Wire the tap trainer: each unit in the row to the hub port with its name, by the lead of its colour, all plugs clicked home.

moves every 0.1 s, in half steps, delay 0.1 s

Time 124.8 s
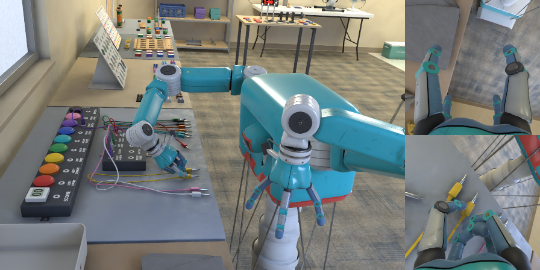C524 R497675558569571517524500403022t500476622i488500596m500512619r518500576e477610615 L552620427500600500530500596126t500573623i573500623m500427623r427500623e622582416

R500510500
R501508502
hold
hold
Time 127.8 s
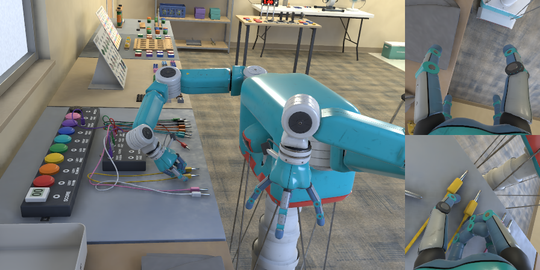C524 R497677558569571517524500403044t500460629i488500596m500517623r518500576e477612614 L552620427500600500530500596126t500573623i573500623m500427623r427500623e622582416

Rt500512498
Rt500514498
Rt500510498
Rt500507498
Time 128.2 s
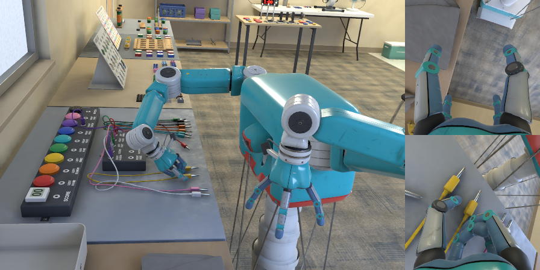C524 R497677558569571517524500403035t500467626i488500596m500515623r518500576e477612614 L552620427500600500530500595126t500573623i573500623m500427623r427500623e622582416

R504498499t500504498
R505498496
R505500496t500502499
R505502496
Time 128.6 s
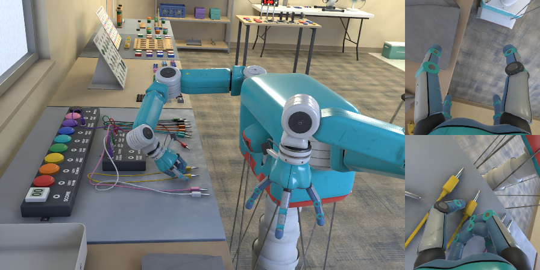C524 R498678558569571517524500403027t500474624i488500596m500515623r518500576e477612614 L552620427500600500530500596126t500573623i573500623m500427623r427500623e622582416

hold
Rt500501499
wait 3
R501496502
hold
R500496500
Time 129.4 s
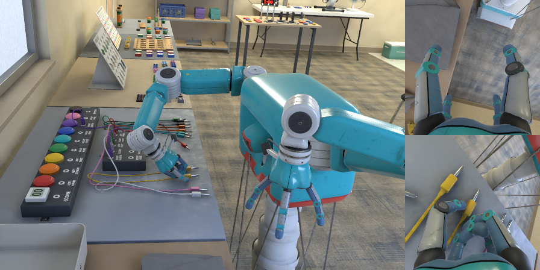C524 R498678558569571517524500403025t500476622i488500596m500515623r517500576e477613614 L552620427500600500530500596126t500573623i573500623m500427623r427500623e622582416

hold
hold
Rt500508500m500492500
Rt500515501m500484492
Rt500515500m500483490
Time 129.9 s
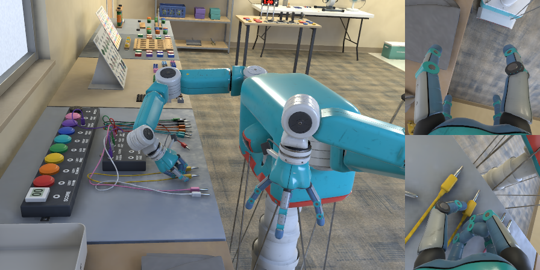C524 R498678557569571517524500403018t500480623i488500596m500512624r518500576e477612614 L552620427500600500530500596126t500573623i573500623m500427623r427500623e622582416

Rt500515498m500486491
Rt500522491m500483488
Rt500528485
Rt500529483
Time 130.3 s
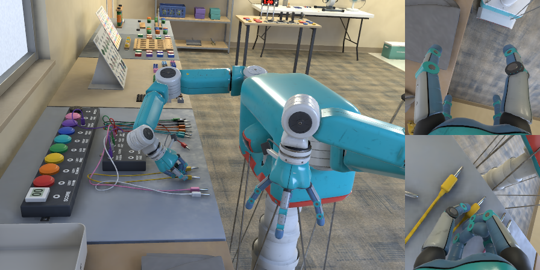C524 R498678558569571517524500403007t500486626i488500596m500507621r518500576e477612614 L552620427500600500530500596126t500573623i573500623m500427623r427500623e622582416

Rt500529483
hold
Rt500524486
hold
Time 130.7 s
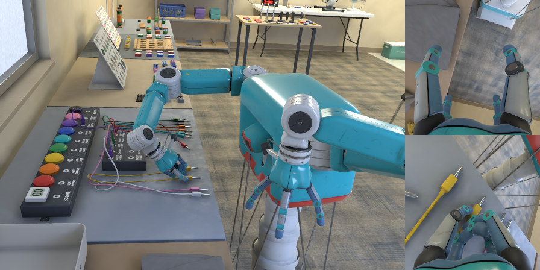C524 R498678557569571517524500403007t500493625i488500596m500514623r518500576e477612614 L552620427500600500530500596126t500573623i573500623m500427623r427500623e622582416

hold
R500466503500500503500
R495432507498500507500
R485418516496502517500e501432536
